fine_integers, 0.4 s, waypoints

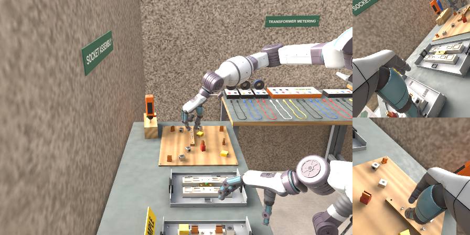R 742 -273 936, -1 0 -100, 94 35 -1, 5, tips 21 40 153, 24 76 155, 9 55 93. L 557 345 971, 31 -4 -95, -84 45 -30, 119, tips 21 14 152, 30 -130 154, 6 -130 154. Base. Camera 698 1068 1592, 9 -91 -41, -100 -9 -1
74182,-27321,93599,-17907,-25733,69,523,2090,3997,15346,2368,7650,15538,894,5471,9260,55688,34526,97088,-15003,24512,-2885,11900,2150,1360,15192,2992,-12964,15358,583,-13016,15447,0,0,0

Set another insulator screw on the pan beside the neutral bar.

74329,-26685,89515,-17944,-25805,13,535,2107,4054,15343,2336,7635,15537,894,5472,9221,55681,34529,97094,-15004,24511,-2881,11900,2150,1360,15192,2991,-12958,15361,583,-13011,15448,10,-13,-2
